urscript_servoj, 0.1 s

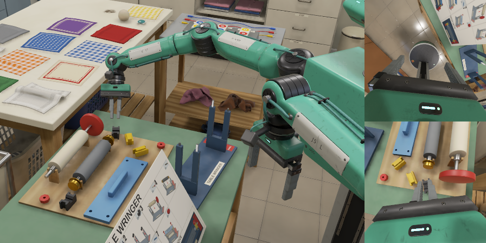R joints 68 81 -95 50 -36 77 -108, 480 -742 101, 28 54 -79, 88 -47 -1, 14. L joints 109 29 -82 118 113 -96 92, 420 57 393, 0 0 -100, 0 -100 0, 110. Torso joints 634. Base. Camera 952 572 999, -42 -72 -55, -87 48 4
servoj([1.1913, 1.4179, -1.6565, 0.8682, -0.6280, 1.3366, -1.8881]) # right
rq_move(222) # right
servoj([1.8998, 0.5059, -1.4384, 2.0650, 1.9645, -1.6832, 1.6014]) # left
rq_move(0) # left
set_torso([0.634])
set_base([0.000, 0.000, 0.0000])

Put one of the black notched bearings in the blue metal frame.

servoj([1.1522, 1.3735, -1.6584, 0.7730, -0.5978, 1.3803, -1.9787]) # right
rq_move(162) # right
set_base([0.000, 0.000, 0.0003])
